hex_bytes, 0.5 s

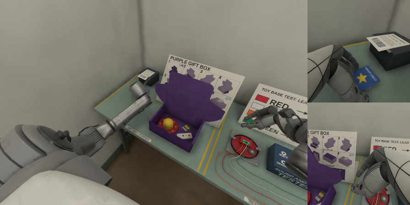R 348 421 309, -44 82 36, 63 0 78, 10, tips 15 32 135, 16 69 135, 7 47 80, -10 44 71. L -78 637 727, 40 81 42, 75 -3 -66, 50, tips 11 -6 134, 16 -96 135, 7 -47 80, -11 -43 71. Base. Head 33 46. Camera 659, 0 72 70, 100 0 0

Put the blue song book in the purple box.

7FE7F77F8800800800E5F8008008008008008008008008008008008007E28048978008008009F481C79F7AC8018707A2800800800800800800800800800800800
